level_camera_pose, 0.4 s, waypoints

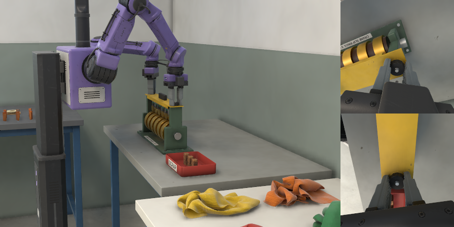R 23 319 2079, 0 100 1, 88 0 47, 27. L -93 319 2442, 0 100 0, 24 0 97, 27. Base. Camera 1356, 0 17 98, 100 0 0
R506580770500600501588500547027 L477580860500600500524500597027 B500500500

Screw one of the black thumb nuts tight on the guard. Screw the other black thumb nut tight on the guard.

R506580770500600500600500498017 L477580860500600500569500572017
